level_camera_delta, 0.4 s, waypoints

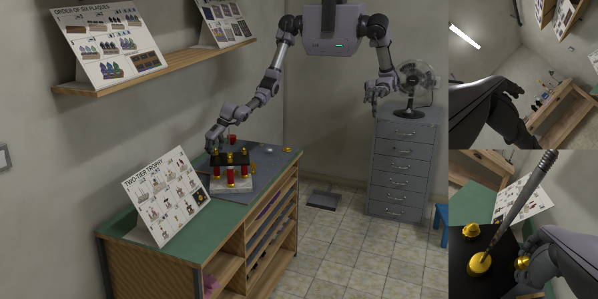R -75 796 1895, 1 100 0, -82 1 -57, 24, tips 13 28 124, 22 67 125, 5 66 125, -11 40 63, -27 38 58. L 617 548 1736, -31 65 -69, 48 73 48, 96, tips 15 12 123, 26 -105 124, 5 -106 125, -16 -106 122, -40 -102 103. Base. Camera 975, -2 38 92, 100 4 0

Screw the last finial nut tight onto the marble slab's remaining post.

R500500501501401500498t502500501i500497501m500497501r500500503l500500502 L500500500 B500500500
